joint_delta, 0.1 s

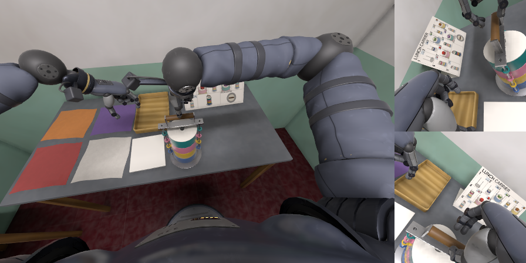R joints 100 22 -86 120 66 -95 97, 452 4 330, -2 4 -100, 100 1 -2, 28, tips 15 26 124, 24 69 125, 6 69 125, -10 40 66, -22 39 60. L joints 93 62 -86 109 100 -59 -11, 510 195 300, 0 0 -100, -54 84 0, 44, tips 15 -6 125, 15 -87 125, 6 -44 74, -10 -40 66, -21 -39 60. Torso joints 735. Base. Head -9 54. Camera 122 -10 656, 58 -9 -81, -15 -99 0

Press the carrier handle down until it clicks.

R510490498500500486500499t500503500i500499500m500499500r500500499l501500499 L500500500500500500500501i500500500m500500500r500500499l500500500 B500500500 E500499
